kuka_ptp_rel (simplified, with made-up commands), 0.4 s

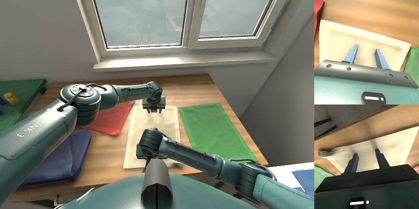R joints 31 10 -69 101 22 -99 71, 354 16 779, 20 -1 -98, 0 100 -1, 50. L joints 75 -4 -114 39 83 -53 -128, 614 14 780, 29 -1 -96, -1 -100 0, 50. Torso joints 420. Base. Head 0 46. Camera 110 0 1349, 70 0 -72, 0 -100 0

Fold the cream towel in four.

R: PTP_REL {A1 -0.12, A2 -0.02, A3 -0.05, A4 -0.86, A5 -0.09, A6 0.81, A7 -0.28}
L: PTP_REL {A1 -1.50, A2 -1.45, A3 0.52, A4 -3.73, A5 0.45, A6 0.41, A7 -2.27}
